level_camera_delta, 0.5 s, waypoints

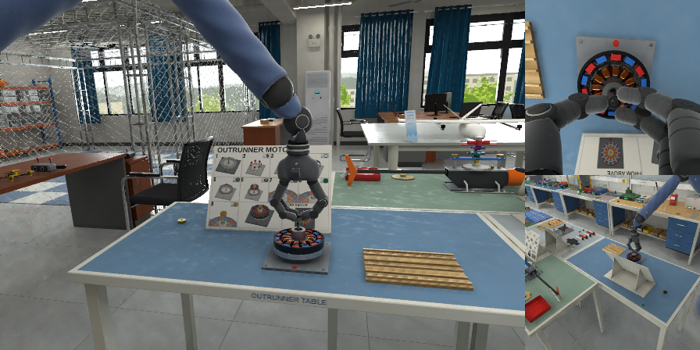R 87 337 904, 0 100 0, -97 0 23, 10, tips 0 -18 159, 15 15 160, -15 14 159. Base. Camera 441, -1 23 97, 100 4 0

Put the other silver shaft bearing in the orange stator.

R500500500502500526498t500502499i500498499m500499499 B500500500
